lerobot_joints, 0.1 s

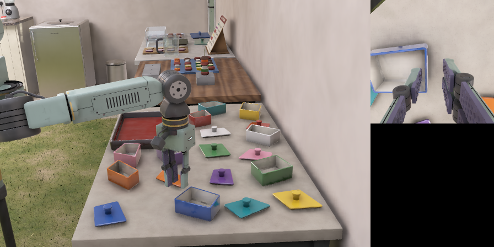R joints 73 107 -87 86 -73 95 144, 715 -264 902, 0 0 -100, -76 64 0, 28. Torso joints 582. Base. Camera 662 -1219 1409, 8 93 -35, 99 -9 -4
{"j1.pos": 72.9, "j2.pos": 107.4, "j3.pos": -86.8, "j4.pos": 85.6, "j5.pos": -72.8, "j6.pos": 94.6, "j7.pos": 144.0, "grip.pos": 23, "t1.pos": 582.3, "forward.pos": 0.0, "left.pos": 0.0, "turn_left.pos": 0.0}

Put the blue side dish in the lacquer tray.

{"j1.pos": 71.3, "j2.pos": 106.7, "j3.pos": -87.8, "j4.pos": 84.3, "j5.pos": -73.6, "j6.pos": 93.9, "j7.pos": 143.9, "grip.pos": 23, "t1.pos": 582.2, "forward.pos": 0.0, "left.pos": 0.0, "turn_left.pos": 0.0}
